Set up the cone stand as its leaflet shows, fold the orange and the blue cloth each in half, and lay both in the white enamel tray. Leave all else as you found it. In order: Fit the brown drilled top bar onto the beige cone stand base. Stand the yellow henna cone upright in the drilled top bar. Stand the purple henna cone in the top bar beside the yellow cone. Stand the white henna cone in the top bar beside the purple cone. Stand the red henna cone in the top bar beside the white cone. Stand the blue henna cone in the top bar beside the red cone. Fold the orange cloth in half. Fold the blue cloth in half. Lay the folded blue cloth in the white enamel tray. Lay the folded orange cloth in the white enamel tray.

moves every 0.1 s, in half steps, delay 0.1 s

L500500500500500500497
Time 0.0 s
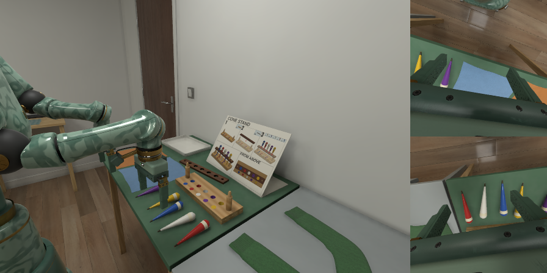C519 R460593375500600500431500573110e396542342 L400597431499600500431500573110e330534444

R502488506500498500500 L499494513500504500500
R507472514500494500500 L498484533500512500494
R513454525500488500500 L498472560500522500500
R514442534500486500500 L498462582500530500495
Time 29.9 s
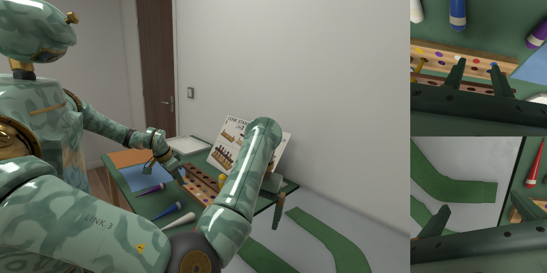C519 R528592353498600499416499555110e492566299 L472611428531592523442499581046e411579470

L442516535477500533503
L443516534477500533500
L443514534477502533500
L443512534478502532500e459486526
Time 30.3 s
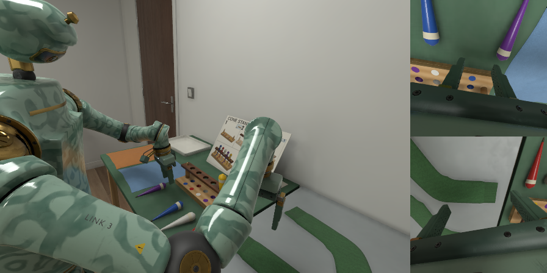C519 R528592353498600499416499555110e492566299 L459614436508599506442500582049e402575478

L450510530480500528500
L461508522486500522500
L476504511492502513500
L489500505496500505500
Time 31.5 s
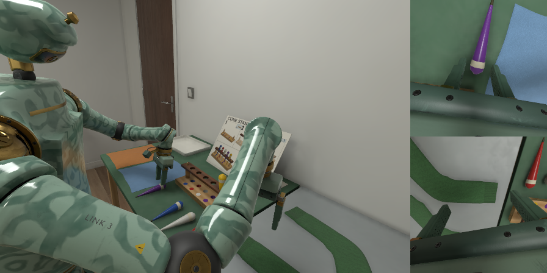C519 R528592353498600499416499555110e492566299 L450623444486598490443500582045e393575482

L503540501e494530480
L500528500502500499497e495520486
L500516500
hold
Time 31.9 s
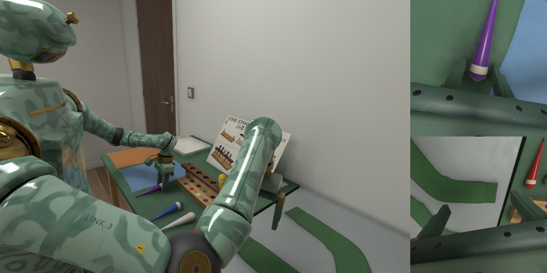C519 R528592353498600499416499555110e492566299 L450631444486598490443500582042e392580478

L500502500500500500497
hold
L499502498500500500497
hold
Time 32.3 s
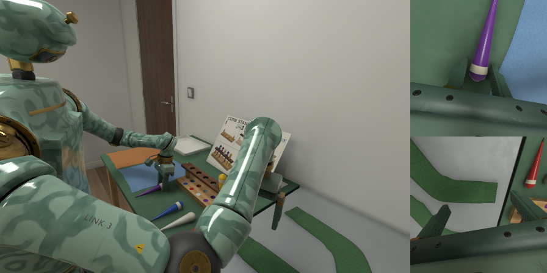C519 R528592353498600499416499555110e492566299 L450631444486598490443500582038e392581478

L500502500500500500497
hold
L500502500500500500497
hold
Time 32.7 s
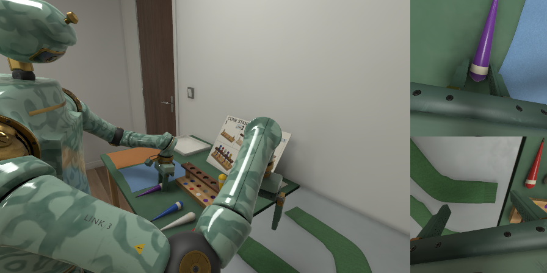C519 R528592353498600499416499555110e492566299 L450631444486599490443500582033e392581477

L498502501500500500497
hold
L500488500500500500497
L500466500
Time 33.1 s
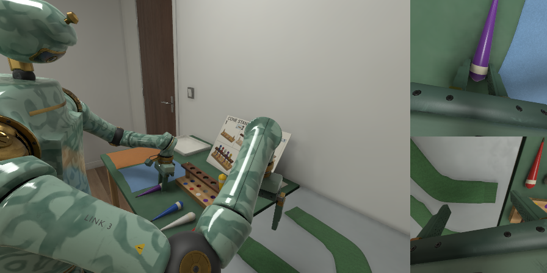C519 R528592353498600499417499555110e492566299 L450631444486598490443500582030e392581478

L508442494504500492497
L522430482512500482497
L535430476517500476500
L540442473520500472497e537490494
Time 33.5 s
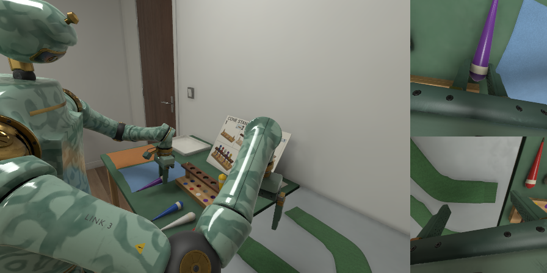C519 R528592353498600499417499555110e492566299 L454619442494600496443500582029e395575481

L542450473523498470500e537496487
L541452472522498468500e541494486
L544450472522500468500e546490485
L544452472523500470500e549490483
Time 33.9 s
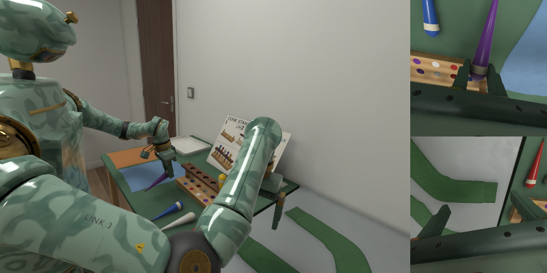C519 R528592353498600499417499555110e492566299 L463608436517598512442499582029e403573479

L545452474523498470500
L546452476522498468500e555472484
L550454478522500468500e554468483
L554456480522500468500e547488473
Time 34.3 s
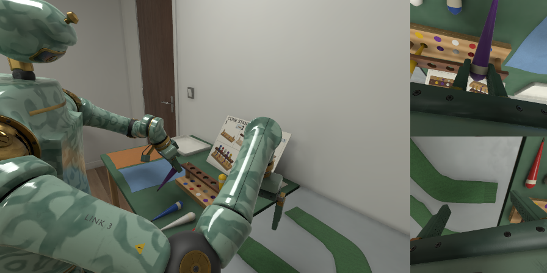C519 R528592353498600499417499555110e492566299 L473598431538588529441499581029e414569475

L555458481522498468500e541502464
L557460485522498468500e538506464
L561462487523500470500
L563464489523500470500
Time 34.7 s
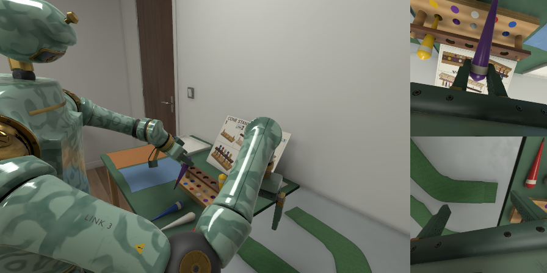C519 R528592353498600499417499555110e492566299 L485590428556571542440499580029e424568468

L563462489522500468500
L563462489522500468500
L563464489522500468500
L563464489523500470500e535466476
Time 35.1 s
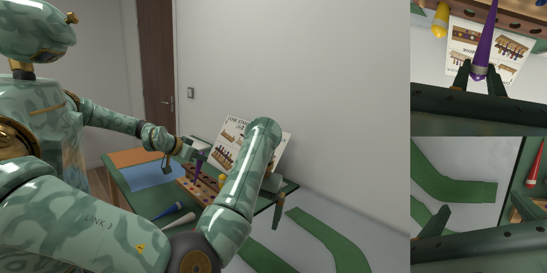C519 R528592353498600499417499555110e492566299 L499582425569549553440500580029e431567462

L554468490521500474500e531466478
L539474493514500478500e523474484
L524486496508500487500
hold
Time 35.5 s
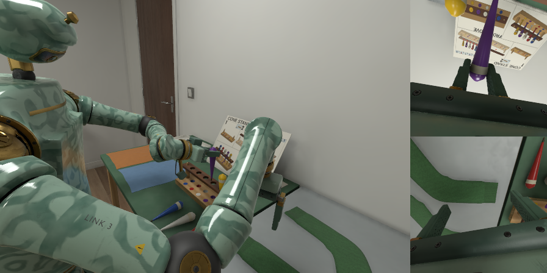C519 R528592353498600499416499555110e492566299 L510576423576529558439500579029e437561457

hold
L498498501
hold
hold
L499516498
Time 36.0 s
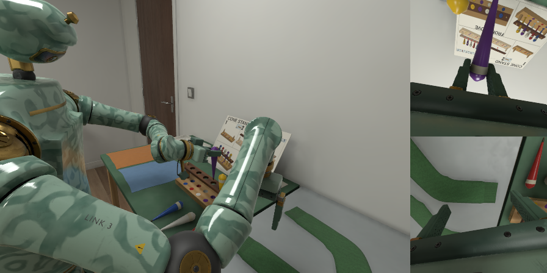C519 R528592353498600499416499555110e492566299 L510576423576528558439500579029e438560456

L499534498
L497550499
L497558499e497514495
L499562498e498512494
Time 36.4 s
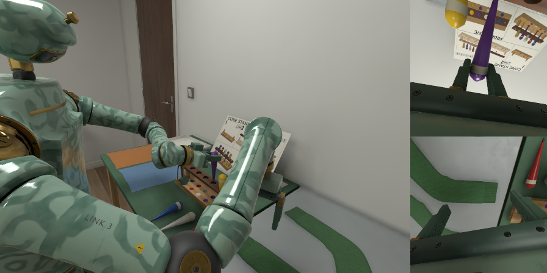C519 R528592353498600499417499555110e492566299 L510582423576528558439500579029e437562456

L500556500e497512492
L498546501e495512493
L497536499e498510494
L499530498
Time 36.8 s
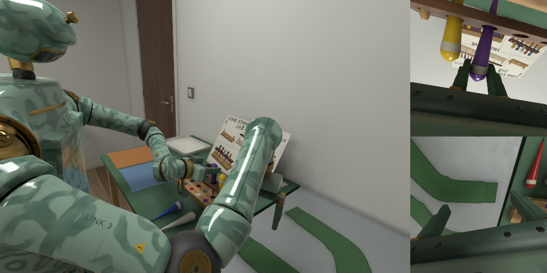C519 R528592353498600499416499555110e492566299 L510594423576527559439500579029e436565454

L499524498
L499512498
hold
hold
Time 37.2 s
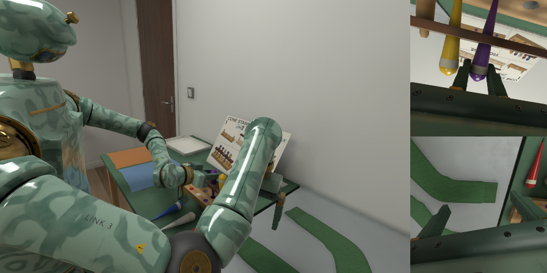C519 R528592353498600499416499555110e492566299 L510599423576527559439500579029e436567453

hold
L498502501500500500511
hold
L500500500
hold
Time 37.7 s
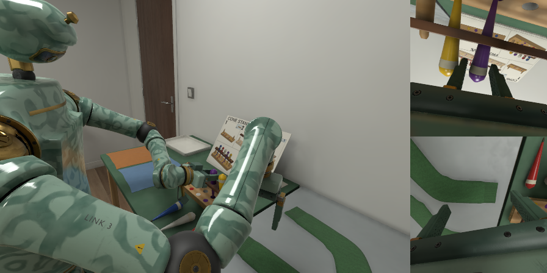C519 R528592353498600499417499555110e492566299 L510599423576527558439500579040e436567453

L489496491
L470494477e481538494
L452496462496500505500e468560485
L442502455492500513500e463570477
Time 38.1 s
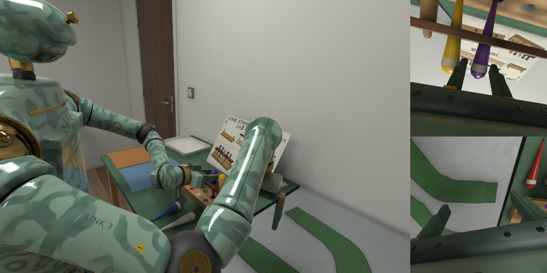C519 R528592353498600499416499555110e492566299 L508599421576528558439500579040e435570453

L449508457486502519500
L468516468482502527500
L482518478480504531503
L488520482479504534500e497506492
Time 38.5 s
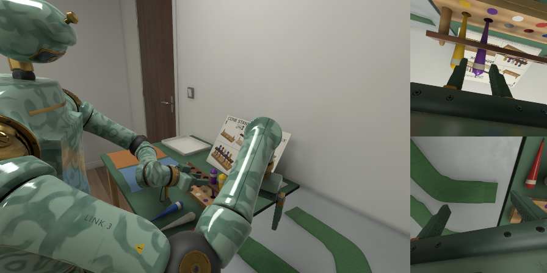C519 R528592353498600499417499555110e492566299 L498601413572544554440499580040e429581448

L486520480479504534500e502504492
L486520480479504534500e502506489
L485520481478502532500e499508488
L485520481478502532500
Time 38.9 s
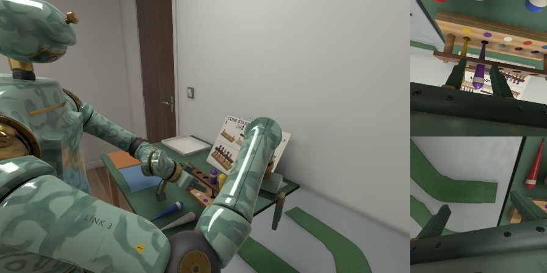C519 R528592353498600499417499555110e492566299 L495605408560567543443497582043e428583446

L484518480479504534503
L484518480479504534500
L485516479478504532500
L484516480478504532500e512490497
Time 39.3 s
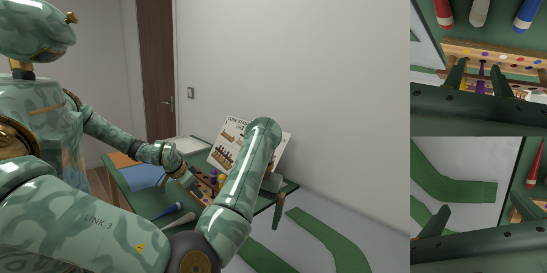C519 R528592353498600499417499555110e492566299 L492609404542586530446497584046e429584443

L482516478479504534500e518480505
L484516480479504534500e522470511
L482514478478504535503e520470511
L482512481478502532500
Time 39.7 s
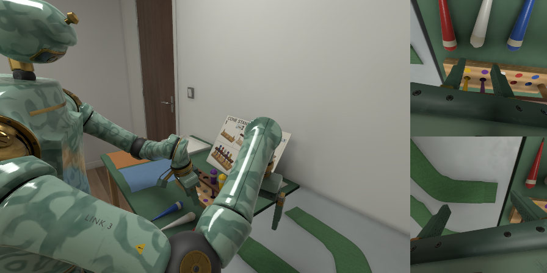C519 R528592353498600499417499555110e492566299 L489613400520597515449497586046e432580443

L481512479478502532500
L481512479479504534500
L485510481482504530500
L488506486486502522500
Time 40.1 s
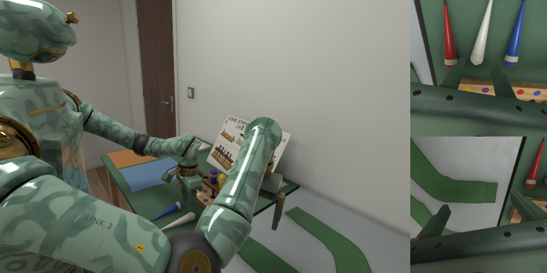C519 R528592353498600499417499555110e492566299 L485616395495600499451499587049e435577443

L493504493491500511500
L496500498496500505500
hold
hold
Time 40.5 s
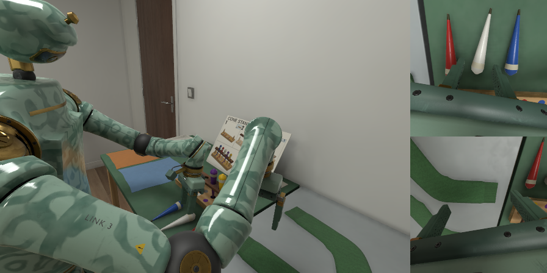C519 R528592353498600499416499555110e492566299 L483617393485598491452500588049e436576442

hold
L506518505500500500496
L512538511e486526480
L511548509
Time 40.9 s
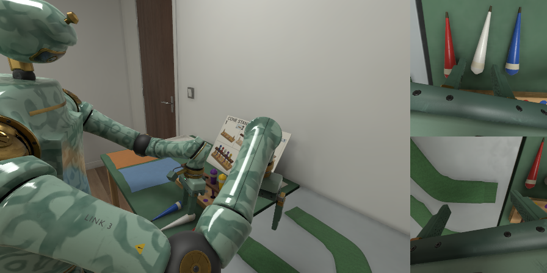C519 R528592353498600499417499555110e492566299 L484619394484598492452500588045e436577441

L507548507
L505542504
L501536502501500497497
L500522500
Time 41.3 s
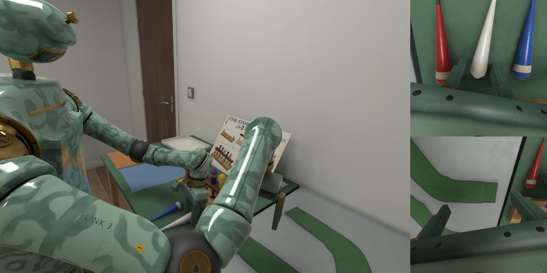C519 R528592353498600499416499555110e492566299 L486629395484598491452500588042e433582437

L500508500500500500497
L500502500500500500500
L500500500500500500497
hold
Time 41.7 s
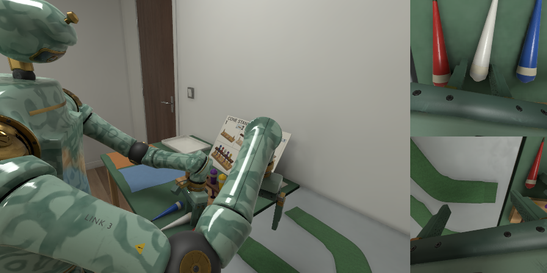C519 R528592353498600499416499555110e492566299 L486631396484598492452500588037e432584436

L499498498500500500497
hold
L498500501499500498497
L498500501
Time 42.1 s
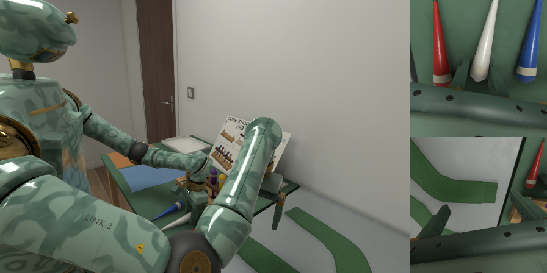C519 R528592353498600499416499555110e492566299 L486631395484598492452500588030e432584436

L498500501500500500497
L500496500
L500476500502500499497
L499452503502500496497
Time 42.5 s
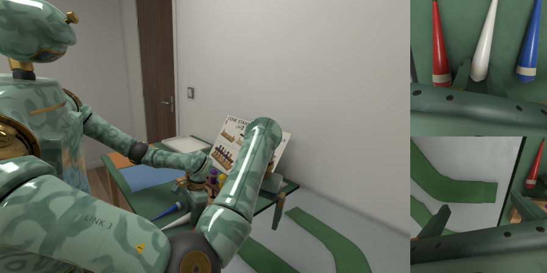C519 R528592353498600499417499555110e492566299 L486631396485598491452500588030e432584436

L501434512506500488497e506480530
L501428519511500478500e502480538
L500436524516500470500e495484542
L499446527516502467500e490488538
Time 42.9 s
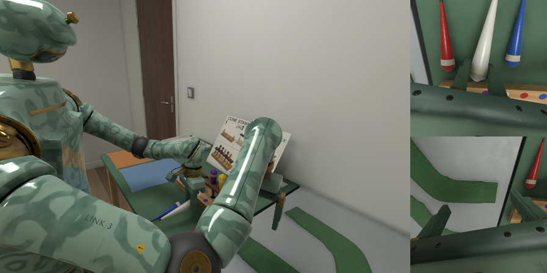C519 R528592353498600499417499555110e492566299 L486617398497600498452501588029e433580442

L502452528516502467500e491490533
L504452527519500468500
L504452527519500468500e498474540
L503452529516502467500e497470541
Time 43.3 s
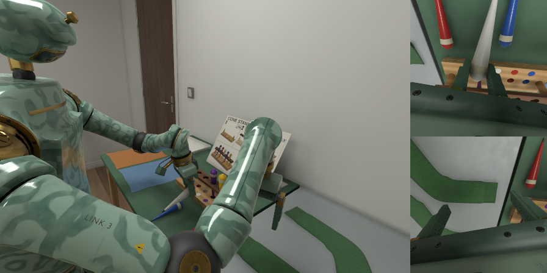C519 R528592353498600499416499555110e492566299 L487607404522597511453501588029e431577450

L506454530516502467500
L509456530516500467500
L513456533518500466500
L517458535518500466500
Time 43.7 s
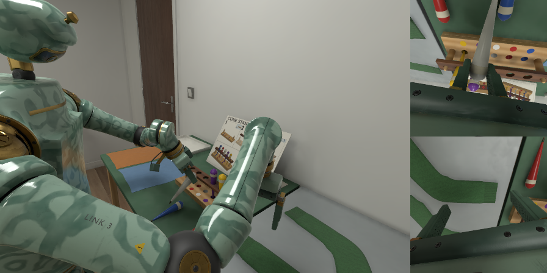C519 R528592353498600499416499555110e492566299 L489597411545587521454502589029e430573457

L520460537518500466500
L522462536516502467500
L525462536518502466500e481500522
L527462540518500466500e481498522
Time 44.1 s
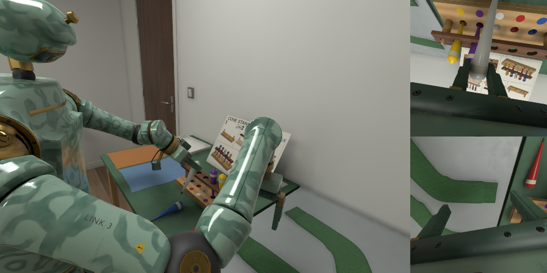C519 R528592353498600499416499555110e492566299 L493589419565570531456502590029e426573462

L527464540518500466500
L527462540518502466500
L526462538518502466500
L522464536516500467500
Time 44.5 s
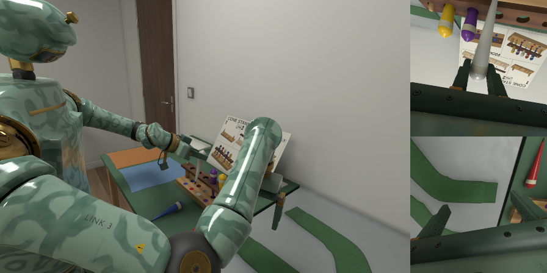C519 R528592353498600499417499555110e492566299 L499581427580547538457501590029e423570467

L518472529514500474500
L512480518509502482500
L506488508
hold
